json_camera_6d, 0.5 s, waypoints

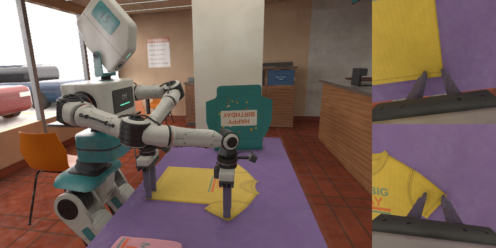R 146 302 903, 4 97 23, -21 24 -95, 48. L -144 278 1052, 4 97 23, -22 24 -95, 46. Base. Camera 529, -4 -97 -23
{"right": {"position": [0.146, 0.302, 0.903], "rotation": [0.976, 0.016, -0.216, -0.213, 0.236, -0.948], "gripper": 0.048}, "left": {"position": [-0.144, 0.278, 1.052], "rotation": [0.976, 0.010, -0.219, -0.215, 0.239, -0.947], "gripper": 0.046}, "base": [0.000, 0.000, 0.000]}

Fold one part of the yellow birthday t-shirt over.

{"right": {"position": [0.147, 0.309, 0.904], "rotation": [0.976, 0.014, -0.216, -0.213, 0.236, -0.948], "gripper": 0.040}, "left": {"position": [-0.144, 0.286, 1.053], "rotation": [0.976, 0.008, -0.218, -0.214, 0.240, -0.947], "gripper": 0.041}, "base": [0.000, 0.000, 0.000]}
